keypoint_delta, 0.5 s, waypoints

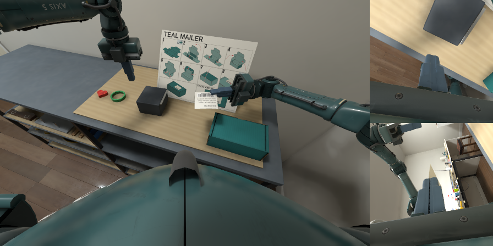R 102 319 384, -99 -1 -16, -1 100 0, 0. L -192 289 437, 1 100 0, 100 -1 0, 0. Base. Head 0 52. Camera 510, 0 79 62, 100 0 0

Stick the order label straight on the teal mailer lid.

R502501500499499500499499500 L502500500499499500499499500 B496489373
